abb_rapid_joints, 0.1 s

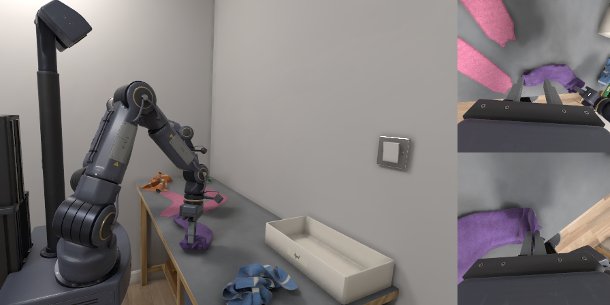R joints -56 42 -40 113 1 49 53, 368 -102 807, -10 -15 -98, -53 -83 18, 4. L joints 27 22 33 95 -14 64 14, 465 203 922, 3 -34 -94, 8 -94 34, 42. Torso joints 410. Base. Camera 94 -906 1231, 44 89 -14, 90 -44 4
T_ROB_R: MoveAbsJ [-55.5,41.6,-40.5,112.9,0.7,49.1,52.7], vmax, fine, tool0;
T_ROB_R: g_MoveTo 4.0;
T_ROB_L: MoveAbsJ [27.0,22.2,32.8,95.3,-13.5,64.4,14.1], vmax, fine, tool0;
T_ROB_L: g_MoveTo 42.2;
Set_torso [409.6];
Set_base [0.0,0.0,0.0];

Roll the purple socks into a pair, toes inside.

T_ROB_R: MoveAbsJ [-56.9,45.9,-40.4,106.6,0.0,57.6,55.2], vmax, fine, tool0;
T_ROB_R: g_MoveTo 0.0;
Set_base [0.0,-0.1,0.0];
